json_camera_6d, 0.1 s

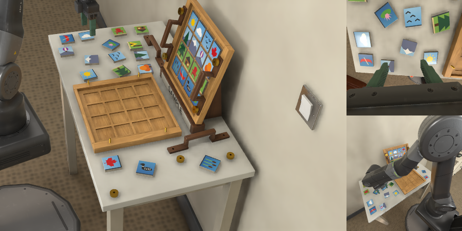R -318 -331 1894, -8 74 67, 50 61 -61, 69. Base. Camera 2019, 8 -74 -67
{"arm": {"position": [-0.318, -0.331, 1.894], "rotation": [0.865, -0.281, 0.416, 0.495, 0.614, -0.615], "gripper": 0.069}, "base": [0.000, 0.000, 0.000]}

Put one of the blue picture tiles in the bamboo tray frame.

{"arm": {"position": [-0.318, -0.280, 1.887], "rotation": [0.874, -0.269, 0.405, 0.479, 0.619, -0.623], "gripper": 0.067}, "base": [0.000, 0.000, 0.000]}
